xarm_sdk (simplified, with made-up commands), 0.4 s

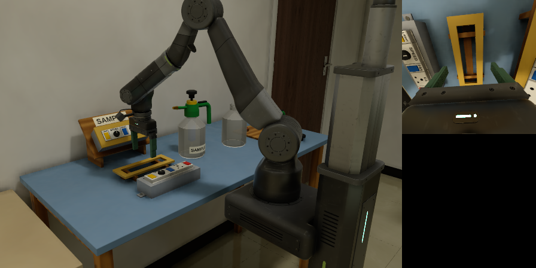R 537 167 85, -1 0 -100, 100 1 -1, 104. Base. Camera -470 839 548, 68 -66 -32, -69 -72 1
arm.set_servo_cartesian([537.0, 166.8, 85.3, -179.6, 0.1, 90.6])
arm.set_gripper_position(801)
base.move(0.0, 0.0, 0.0)

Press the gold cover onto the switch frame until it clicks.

arm.set_servo_cartesian([537.9, 166.7, 75.3, -179.9, 0.0, 90.6])
